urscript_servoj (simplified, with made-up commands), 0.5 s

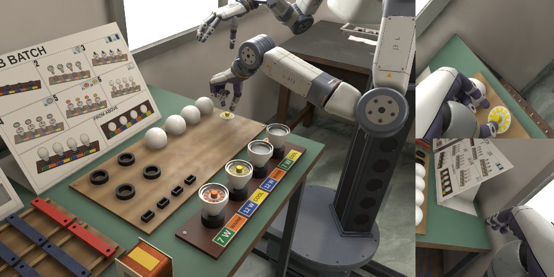R joints 10 30 -32 133 15 -67 22, 464 -83 988, 30 16 -94, 83 44 34, 96, tips 15 -12 123, 21 106 124, 4 106 125, -13 107 122, -28 104 102. L joints 8 35 -30 118 39 -67 -6, 434 127 868, 0 0 -100, -69 73 0, 10, tips 15 -29 124, 15 -65 126, 6 -43 74, -10 -40 66, -22 -39 59. Torso joints 782. Base. Camera 489 1061 1358, 0 -84 -55, -100 -1 1
right: servoj([0.1715, 0.5295, -0.5500, 2.3241, 0.2688, -1.1668, 0.3764])
right: rq_move(0)
right: set_thumb([0.015, -0.012, 0.123])
right: set_index([0.021, 0.106, 0.124])
right: set_middle([0.004, 0.106, 0.125])
right: set_ring([-0.013, 0.107, 0.122])
right: set_little([-0.028, 0.104, 0.102])
left: servoj([0.1393, 0.6054, -0.5293, 2.0601, 0.6773, -1.1657, -0.1076])
left: rq_move(228)
left: set_thumb([0.015, -0.029, 0.124])
left: set_index([0.015, -0.065, 0.126])
left: set_middle([0.006, -0.043, 0.074])
left: set_ring([-0.010, -0.040, 0.066])
left: set_little([-0.022, -0.039, 0.059])
set_torso([0.782])
set_base([0.000, 0.000, 0.0000])

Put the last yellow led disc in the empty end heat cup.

left: servoj([0.1187, 0.5972, -0.5428, 2.0120, 0.6633, -1.1106, -0.1336])
left: set_index([0.015, -0.064, 0.126])
left: set_ring([-0.010, -0.040, 0.065])
